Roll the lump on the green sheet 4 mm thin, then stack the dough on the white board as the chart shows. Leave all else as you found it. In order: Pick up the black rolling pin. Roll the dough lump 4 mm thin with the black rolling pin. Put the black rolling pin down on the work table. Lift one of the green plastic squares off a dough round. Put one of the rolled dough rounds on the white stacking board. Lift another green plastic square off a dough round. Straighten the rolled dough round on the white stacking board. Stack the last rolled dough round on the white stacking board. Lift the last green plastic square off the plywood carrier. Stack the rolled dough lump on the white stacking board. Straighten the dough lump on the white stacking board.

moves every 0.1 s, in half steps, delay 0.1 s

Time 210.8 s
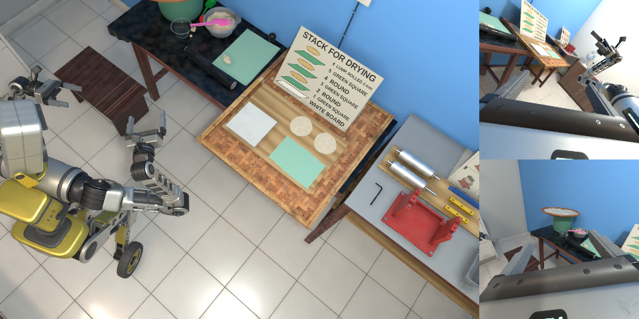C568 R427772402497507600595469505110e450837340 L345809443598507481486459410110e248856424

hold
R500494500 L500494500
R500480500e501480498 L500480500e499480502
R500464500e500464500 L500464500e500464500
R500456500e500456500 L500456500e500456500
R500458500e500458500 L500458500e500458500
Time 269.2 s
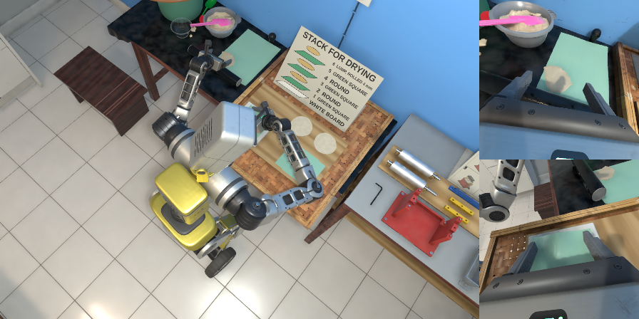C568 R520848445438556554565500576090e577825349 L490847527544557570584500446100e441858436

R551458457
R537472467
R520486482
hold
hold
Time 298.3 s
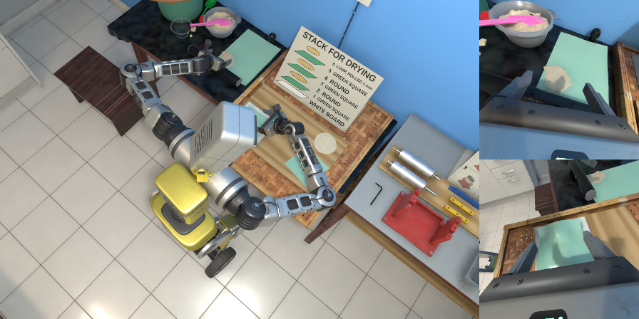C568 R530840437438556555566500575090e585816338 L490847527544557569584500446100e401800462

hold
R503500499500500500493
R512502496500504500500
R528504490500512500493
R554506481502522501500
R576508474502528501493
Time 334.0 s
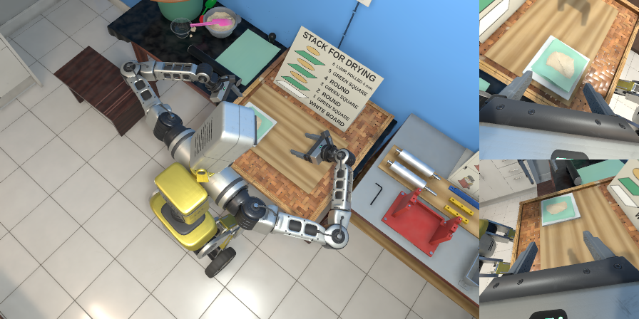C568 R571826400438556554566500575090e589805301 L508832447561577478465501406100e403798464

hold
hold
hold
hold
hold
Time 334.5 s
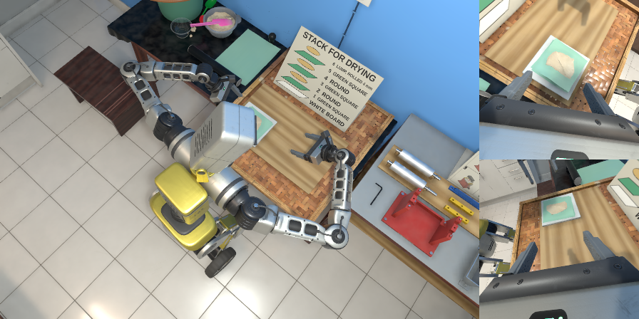C568 R571826400438556554566500575090e589805301 L508832447560577478465501406100e403798464

done
